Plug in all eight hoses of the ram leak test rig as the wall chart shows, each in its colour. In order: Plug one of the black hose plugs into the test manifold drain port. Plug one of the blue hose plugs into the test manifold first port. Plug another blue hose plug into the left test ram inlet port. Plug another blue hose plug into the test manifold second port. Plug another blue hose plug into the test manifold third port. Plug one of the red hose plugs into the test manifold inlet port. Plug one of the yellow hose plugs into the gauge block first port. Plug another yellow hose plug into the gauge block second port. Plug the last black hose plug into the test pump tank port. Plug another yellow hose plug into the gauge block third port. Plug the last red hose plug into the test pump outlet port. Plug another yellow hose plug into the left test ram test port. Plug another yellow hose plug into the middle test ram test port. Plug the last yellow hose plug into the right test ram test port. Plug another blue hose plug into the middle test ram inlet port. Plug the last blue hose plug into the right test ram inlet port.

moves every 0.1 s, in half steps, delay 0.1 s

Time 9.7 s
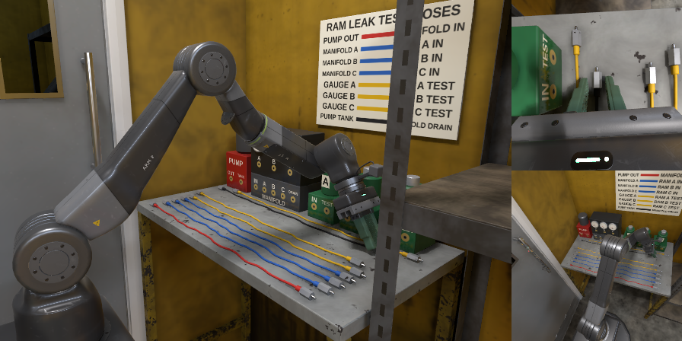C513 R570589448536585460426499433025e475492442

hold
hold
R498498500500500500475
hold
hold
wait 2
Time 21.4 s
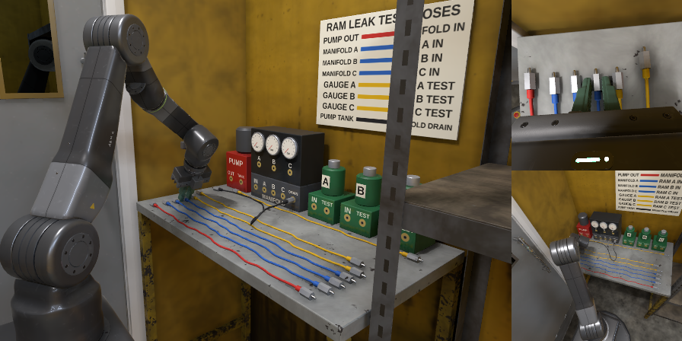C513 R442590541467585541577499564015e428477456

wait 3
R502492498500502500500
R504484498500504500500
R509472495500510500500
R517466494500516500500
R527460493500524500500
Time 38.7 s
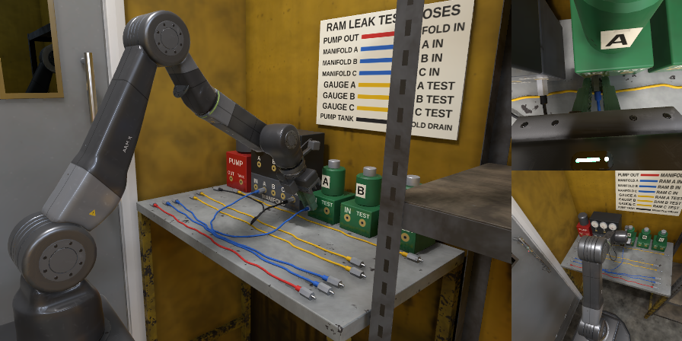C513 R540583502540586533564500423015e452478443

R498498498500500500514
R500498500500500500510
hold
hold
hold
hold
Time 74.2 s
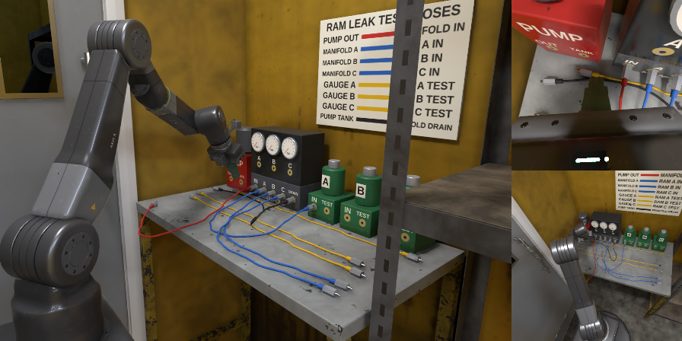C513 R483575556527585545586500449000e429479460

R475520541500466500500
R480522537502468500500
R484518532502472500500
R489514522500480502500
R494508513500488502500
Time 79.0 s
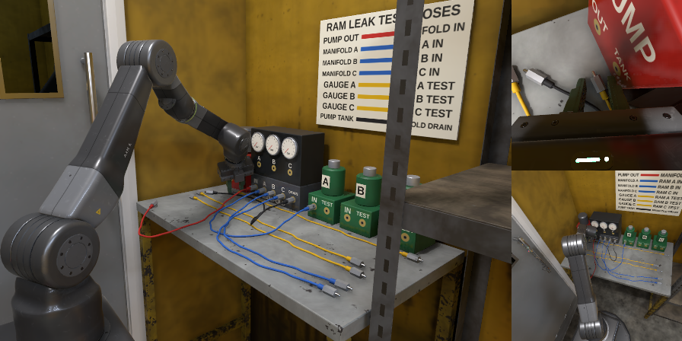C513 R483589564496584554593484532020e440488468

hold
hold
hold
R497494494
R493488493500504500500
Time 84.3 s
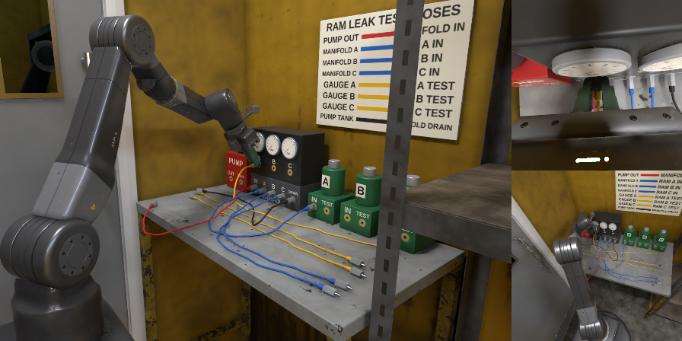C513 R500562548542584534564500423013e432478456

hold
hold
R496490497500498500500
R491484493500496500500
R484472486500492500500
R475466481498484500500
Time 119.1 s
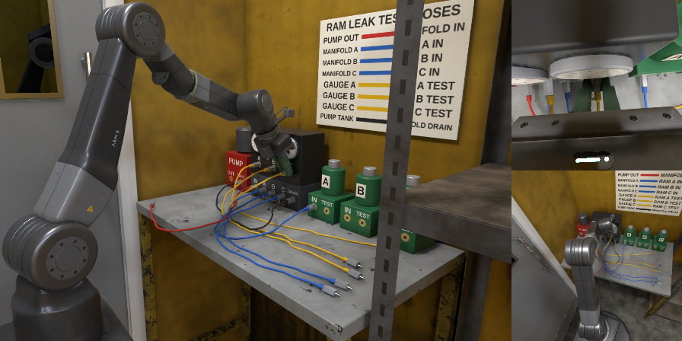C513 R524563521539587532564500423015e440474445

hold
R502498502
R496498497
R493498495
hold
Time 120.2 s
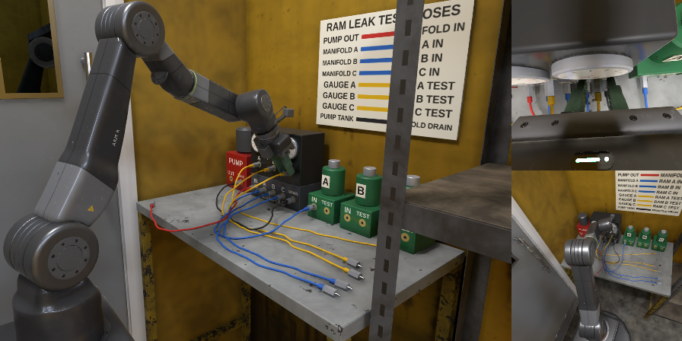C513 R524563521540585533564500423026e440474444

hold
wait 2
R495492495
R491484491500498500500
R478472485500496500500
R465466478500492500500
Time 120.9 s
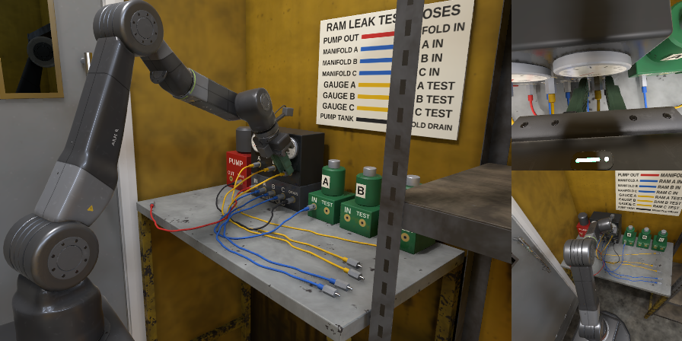C513 R523562520540585533564500423025e439473443

R444470473500486500500
R424484471500482500500
R408500471500482500500
R398514472500482500500
R394520475500480500500
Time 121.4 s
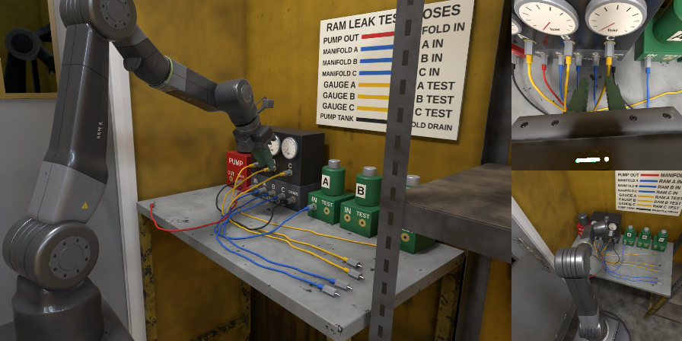C513 R504557514535585539574500433025e426466428

R392520475500480500500
R392520473500480500500
R392520473500480502500
R392520473500480502500
R394522475500480502500
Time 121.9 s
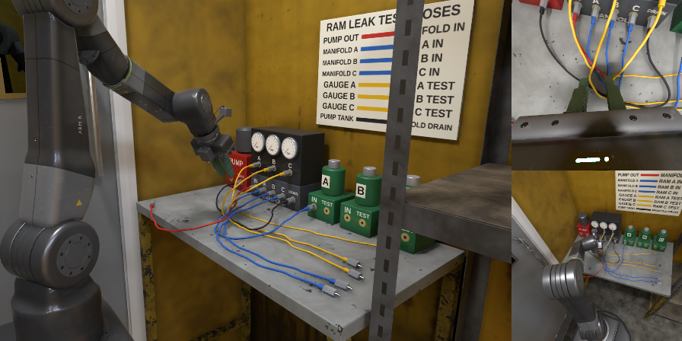C513 R478562508529585544584499446025e417463417

R395522479500480500500
R398524488500480500500
R406528509500480502500
R417532532500478502500
R426536555500478502500
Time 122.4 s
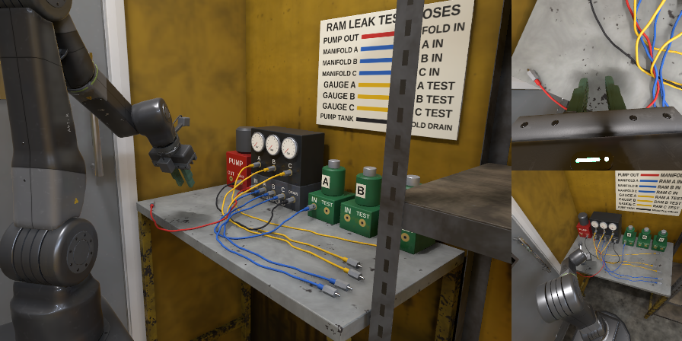C513 R450569505520585549593499462025e412462409

R432538567500480502500
R433538563500480500500
R431534547500480500500
R435526528502482502500
R441520513502484502500
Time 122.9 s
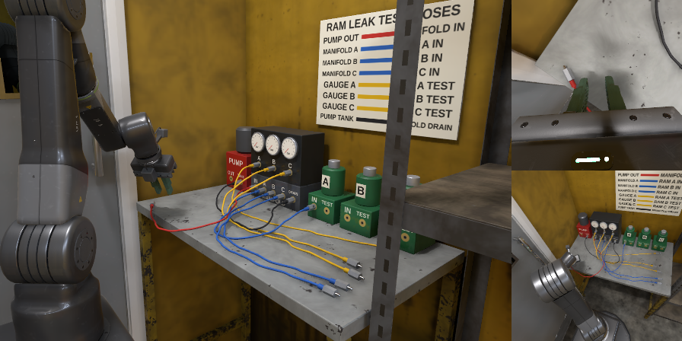C513 R430579520510585552598499482025e410464426

R456516503500488500500
R472510501500492500500
R488504499
R498500498500498502500
hold
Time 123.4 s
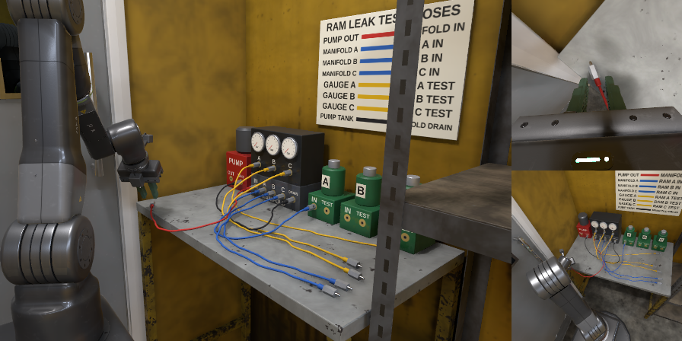C513 R421582521506585553599499490025e409465429

hold
R500502502500494500500
R500506504500486500500
R503512508500476500500
R501518512500470500500
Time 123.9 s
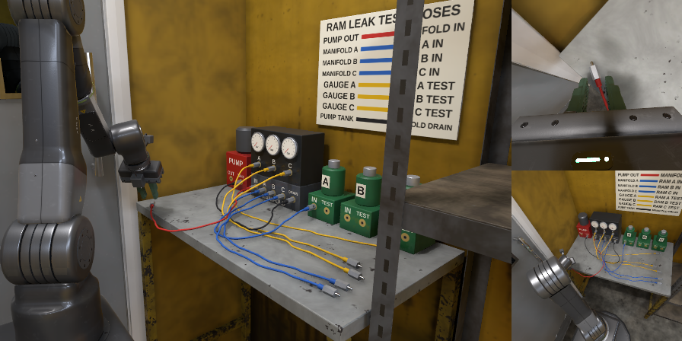C513 R421583522503585553600500495025e409465429

R498524518500472500500
R496528521500478500500
R498524514500488500500
R499516508
R500508502
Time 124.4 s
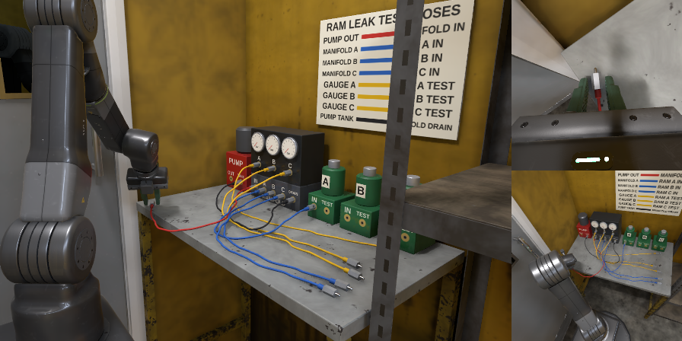C513 R421589527492585552599500516025e411468439

hold
hold
R500498500500498500475
hold
R502500498500500500500
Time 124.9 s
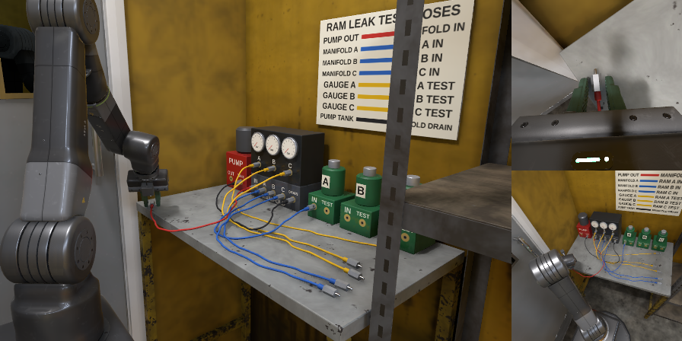C513 R421590527491585552599500517025e411468439

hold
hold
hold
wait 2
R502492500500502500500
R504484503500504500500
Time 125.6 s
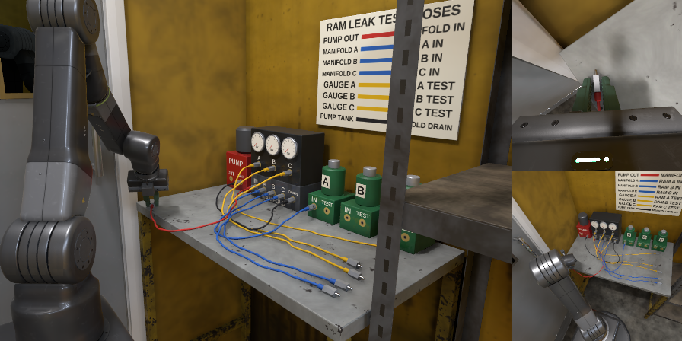C513 R421590527491585552599500516015e411468439

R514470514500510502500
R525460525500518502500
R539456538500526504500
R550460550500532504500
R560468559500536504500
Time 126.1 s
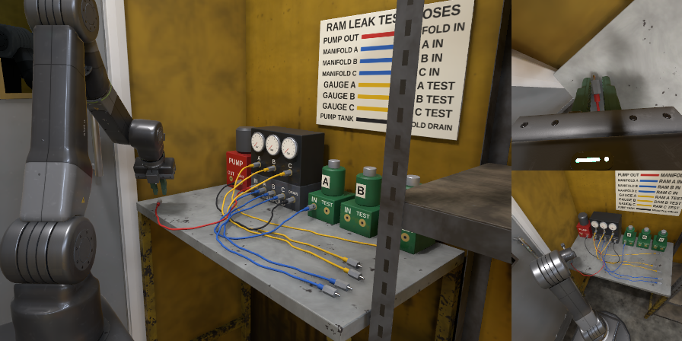C513 R429580535499585553600503497011e412468438

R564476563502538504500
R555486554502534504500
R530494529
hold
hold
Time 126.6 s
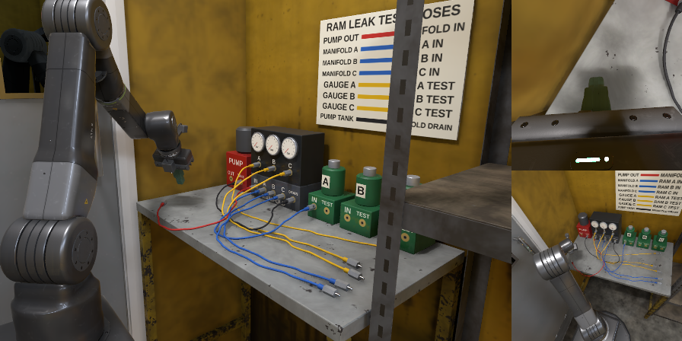C513 R440577546509585552597505476000e414470445

R500498496500500500514
R495500489500496500507
R489504475500492498513
R478508454500486496500
R468514437500482496522
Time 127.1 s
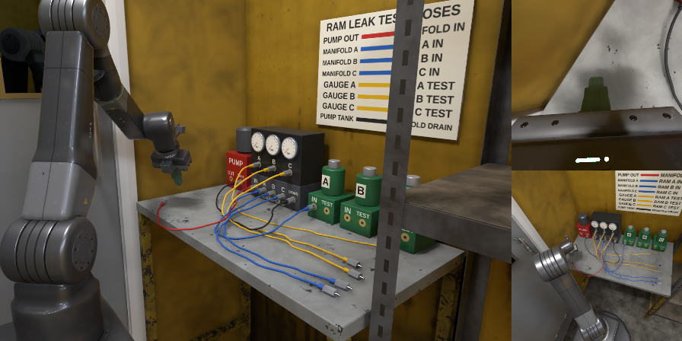C513 R438578542507585553598504480001e414470444

R463516430500478496500
R465514432499478494503
R473510447500484496500
R484506466500490498500
R494504483
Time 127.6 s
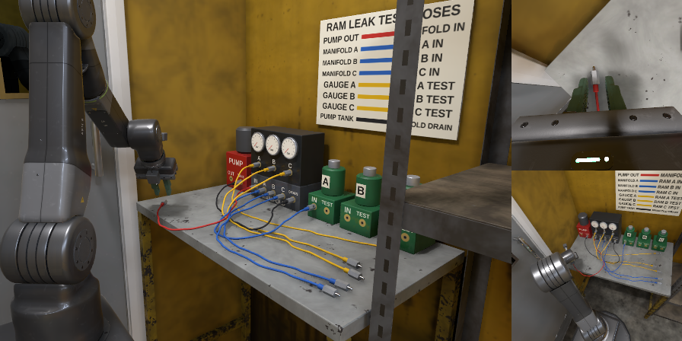C513 R429581527502585553600500496025e412466433

hold
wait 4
R502500500
hold
hold
hold
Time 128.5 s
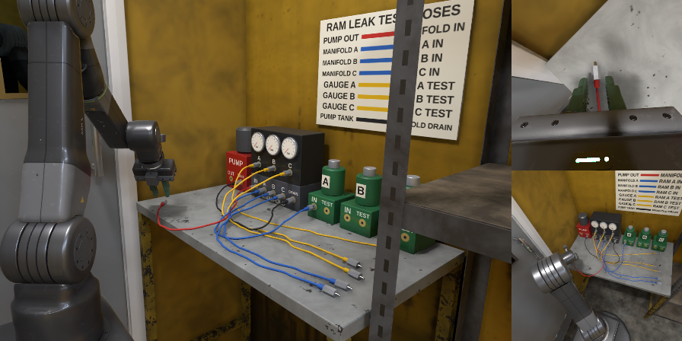C513 R429582526501585553600500497025e412466432

R500506504
R499516510
R498528516
R498534518
R500528516
R501518510
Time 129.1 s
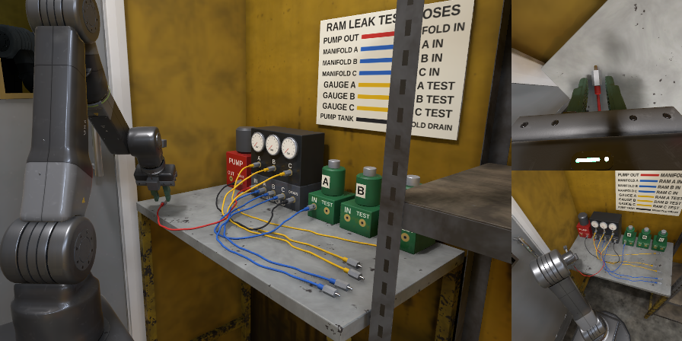C513 R429588530501585553600500497025e411469441

R502508504
hold
R500498498
R500498498502500500475
hold
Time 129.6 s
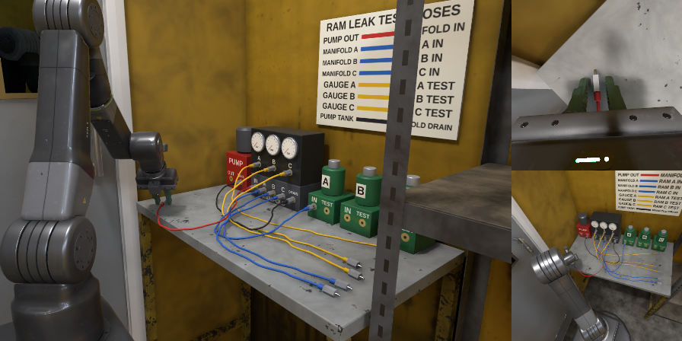C513 R429590531502585553600500497025e412469443

hold
hold
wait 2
R502492500
R504484503500502500500
R514470512500508502500
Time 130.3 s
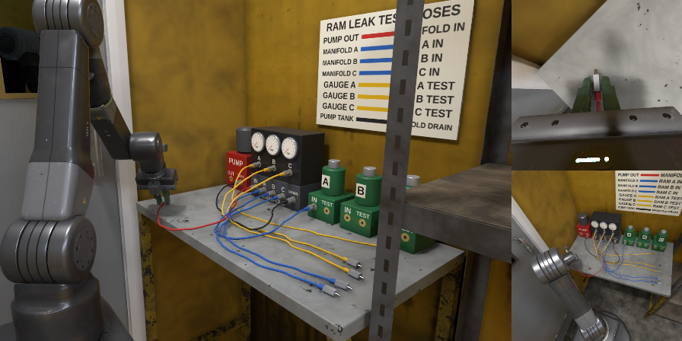C513 R429590531502584554600500497015e412469442

R525460525500516502500
R539454542500526504500
R549458554501532506500
R556466564501536506500
R563474569503536506500
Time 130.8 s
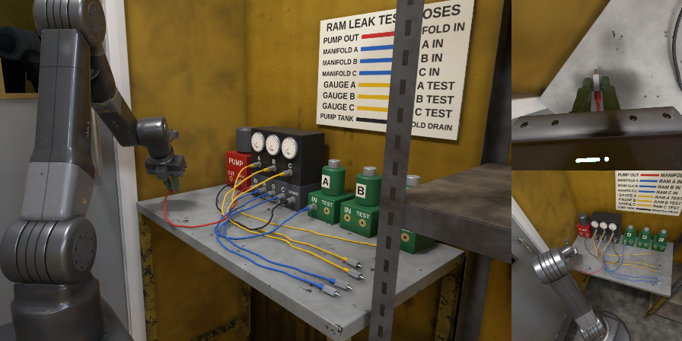C513 R437580540508585553598503480015e413469442

R565484571505536505500
R565492571504536503500
R565498571504538503500
R565502571504538503500
R562510565504536503500
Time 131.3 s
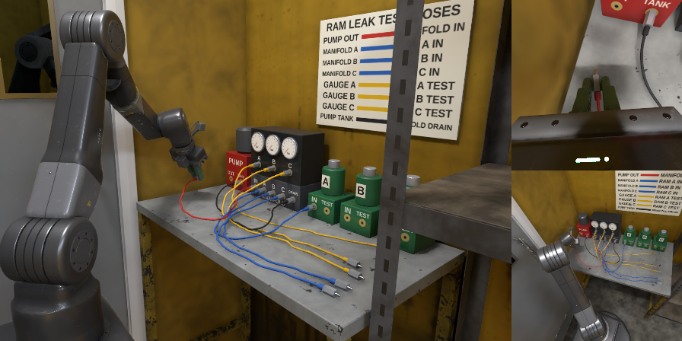C513 R456577561523584549583509445015e419478461

R555516558504534503500
R546520545504530503500
R536520532504524503500
R525514519504516501500
R515508510502508500500
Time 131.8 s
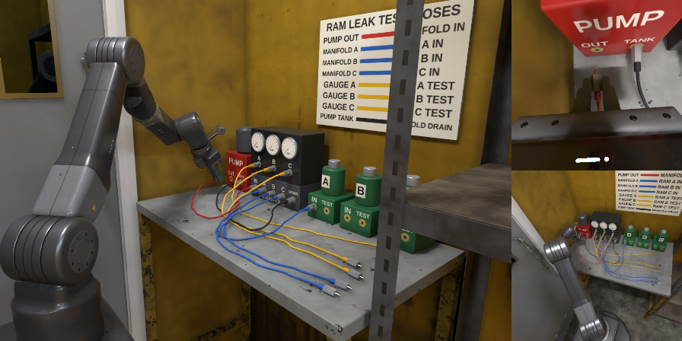C513 R469582574533584544565514425015e423488473

hold
hold
hold
R500498498
R500498500
R506500503
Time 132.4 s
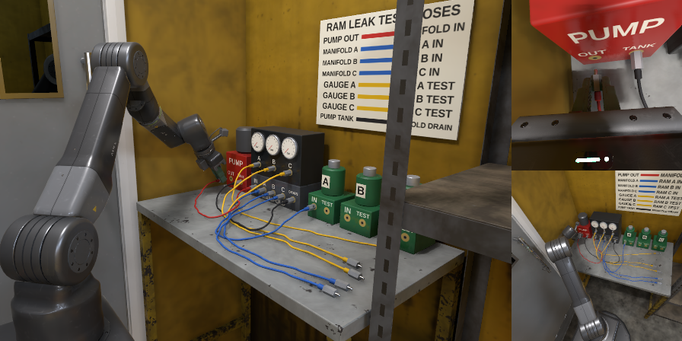C513 R470583575534583543563514424015e423489474

R513500508498500502500
R516500512
R516498512
R516496512
R516498512
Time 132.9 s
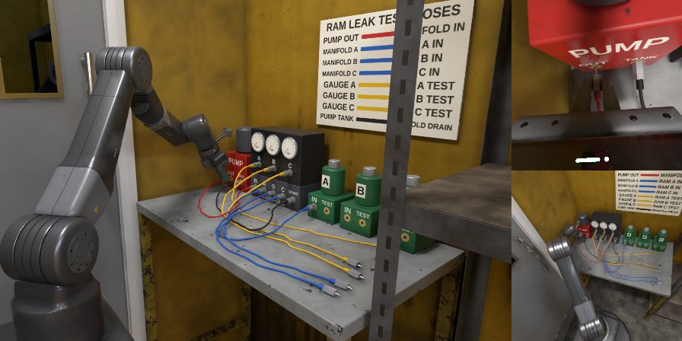C513 R474583578533584542563514424015e425491477

R518498514
R518498516
hold
hold
R502498502
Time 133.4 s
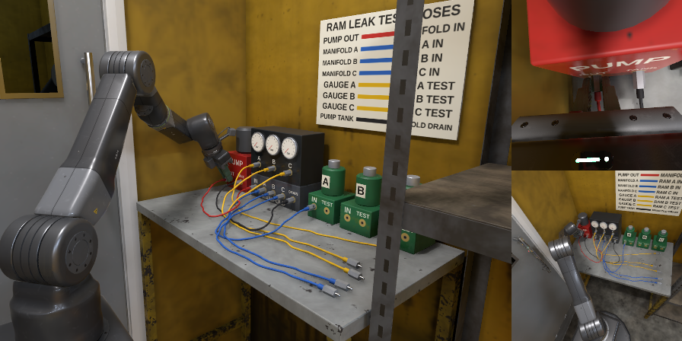C513 R475583579532585541563513424015e426493478

R496498497
R495498495
hold
hold
R500498498500500500514
R502498500500500500510
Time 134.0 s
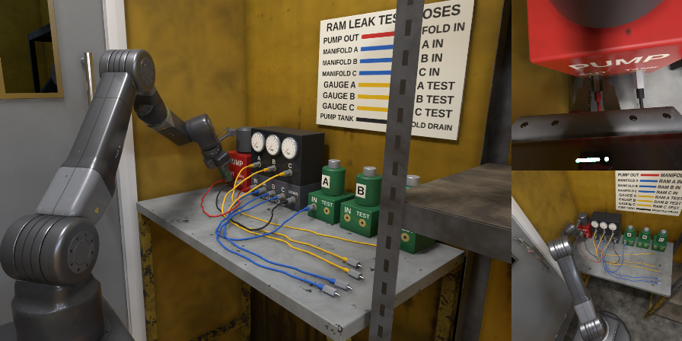C513 R475583579533584543563514424015e426492477

hold
hold
hold
hold
hold
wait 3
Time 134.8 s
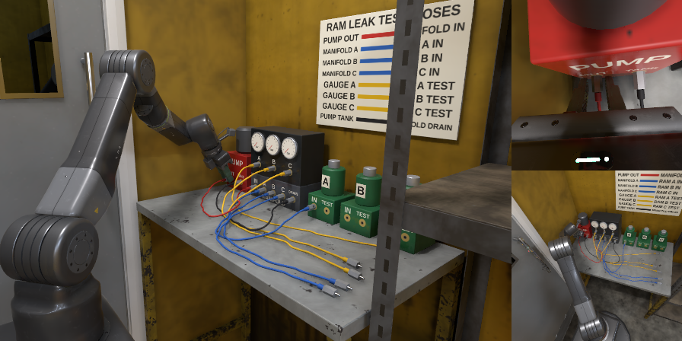C513 R475583579533584543563514424025e426492478

R500496496
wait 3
R495490495
R493482491500502500500
R485466480500506500500
R480452466500510500500
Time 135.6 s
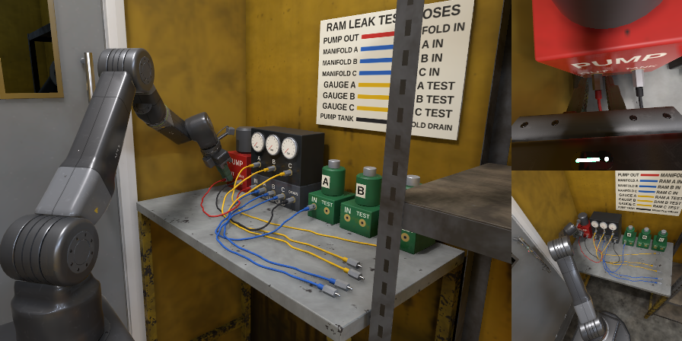C513 R475581578533584543563514423025e425491476

R478436450500514500500
R484430433500518500500
R496428420500522500500
R507432412500524500500
R523446409500522500500
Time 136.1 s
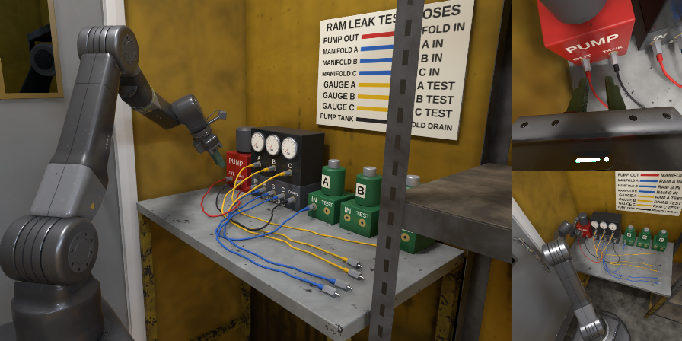C513 R471565564539584538551514415025e420480462

R539460405500522500500
R553476405498524500500
R563486406498524500500
R571494407500522500500
R573496408500522500500
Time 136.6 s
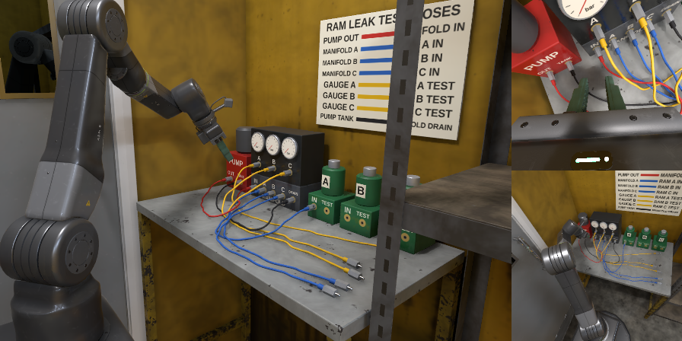C513 R483556537546584528531514406025e422470443

R574498410498522500500
R576500410498524500500
R576498410500524500500
R574498410500522500500
R574500412500522500500
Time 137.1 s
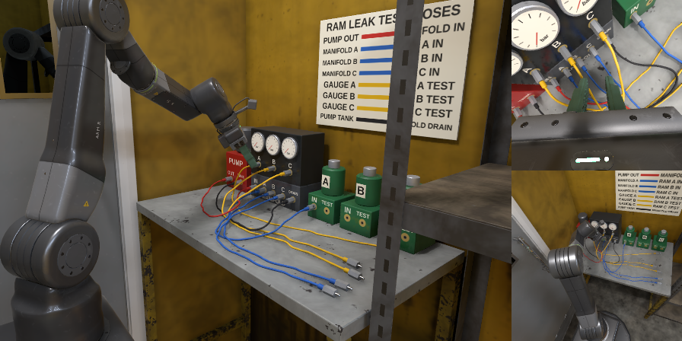C513 R503556513550585517510514402025e426467434

R576502412500522500500
R578510416498522500500
R579516420498524498500
R581522424500524498500
R584526425500522500500
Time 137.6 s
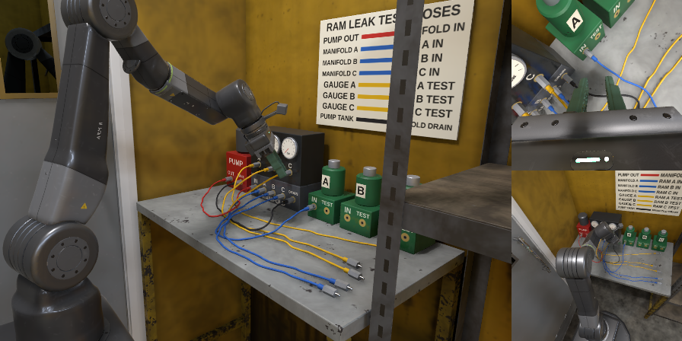C513 R523559490553585506490514401025e434468431

R584530427500522500500
R584532427500522500500
R584530427498522498500
R584530427498522498500
R580532432500524500500
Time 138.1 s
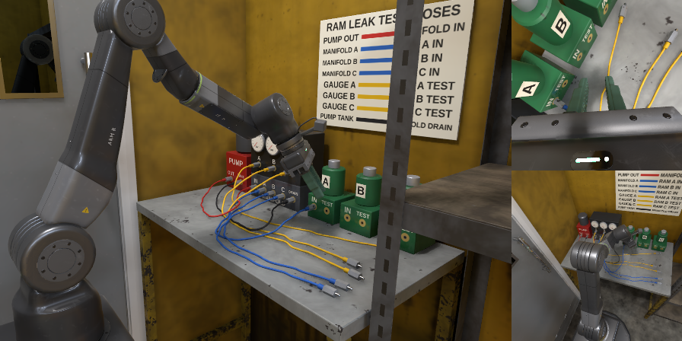C513 R544566472553585496472513405025e445472433

R579530436500524500500
R574532445500522498500
R567536454500522498500
R556536463500520500500
R547532472500518500500
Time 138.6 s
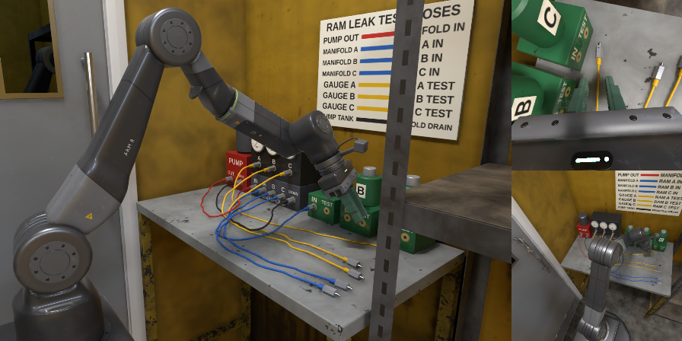C513 R564576456550585485452513413025e461480435

R534522480500514498500
R521514487500508498500
R509504495
hold
hold
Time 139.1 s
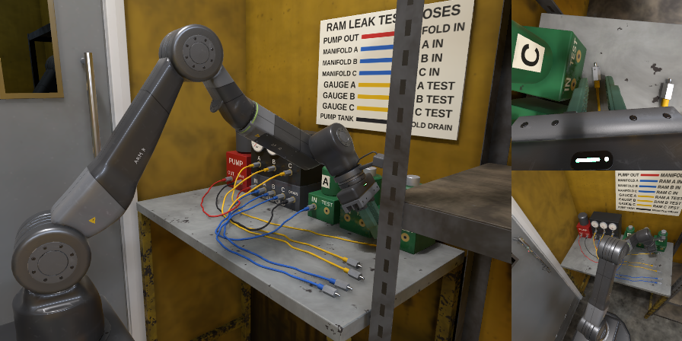C513 R573581451549585480443513419025e470485437

hold
hold
hold
R496498502
hold
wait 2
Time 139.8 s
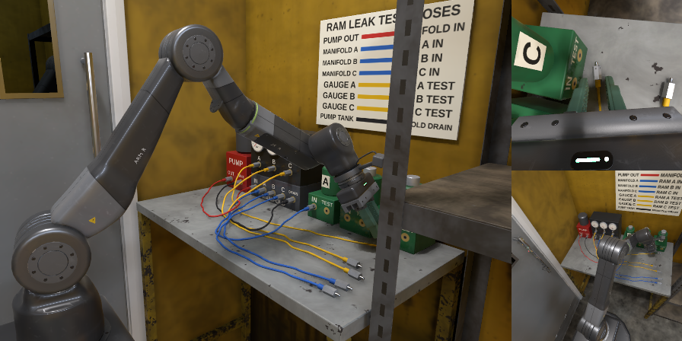C513 R573581452549585480444513418025e470485437

R500502498496498500500
R502508498492492501500
R506516497488486499500
R509520495486482498500
R513526494488484497500
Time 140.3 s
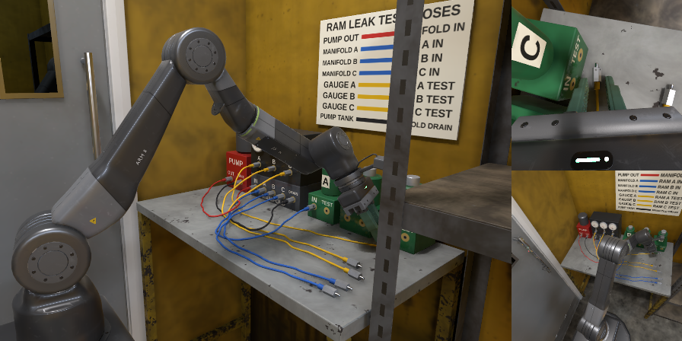C513 R574585451551583478451507413025e472487438

R513526494492490499500
R511522495
R507514495500498498500
R504506498
hold
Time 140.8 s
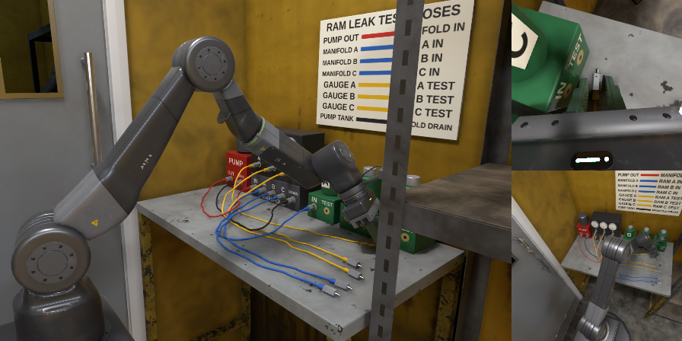C513 R577590450553582477456504410025e475490438

hold
R498498500500500500475
hold
hold
hold
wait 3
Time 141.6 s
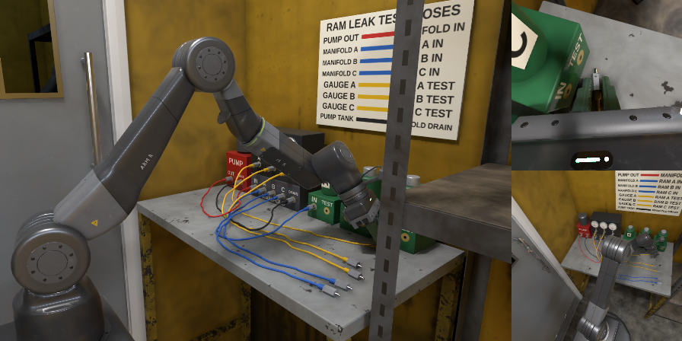C513 R577590450553582477456504410015e475490438

hold
R496490499
R492482499500498500500
R480470502500490500500
R468460506500482500500
R455452510498474500500
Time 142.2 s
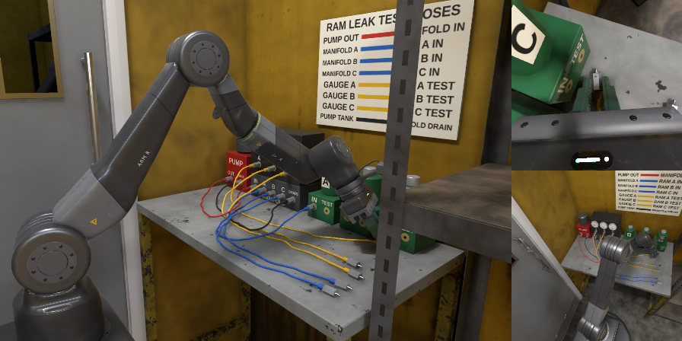C513 R575586450554582480460504408015e473488437

R443452515498468500500
R434458520500466500500
R430464521500464502500
R428472525498462502500
R427480529498462500500
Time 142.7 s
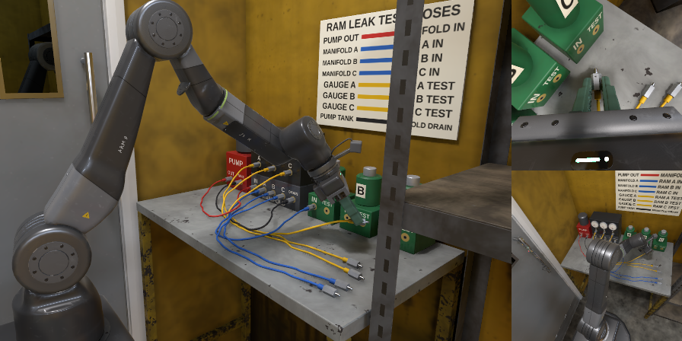C513 R559575455557582496490503401015e457476431

R432488539500464500500
R439496548500464500500
R449504559498462500500
R456510568498462500500
R460514569500462500500
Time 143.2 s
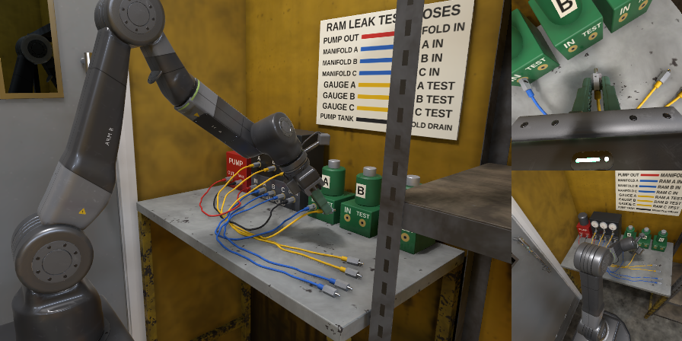C513 R543573469556582515525501403015e445470428

R464516567500464500500
R479520559500464500500
R494526549500464500500
R509528537500468500500
R515524526500474500500
